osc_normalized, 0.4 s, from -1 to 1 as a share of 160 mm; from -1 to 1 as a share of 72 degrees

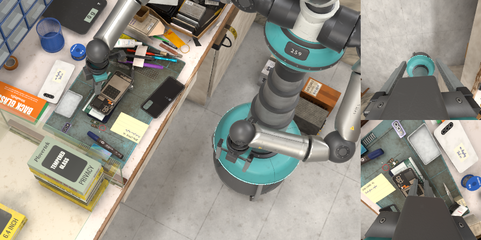R 310 -536 60, 6 -9 -99, -62 -78 3, 15. L 337 -35 75, 0 0 -100, 0 -100 0, 80. Camera 994 47 1728, -39 -16 -91, -46 89 4

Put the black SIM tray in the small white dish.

[0.188, -0.157, -0.001, -0.036, -0.029, -0.214, 0.69, 0.000, 0.000, 0.000, 0.000, 0.000, 0.000, -1.00]
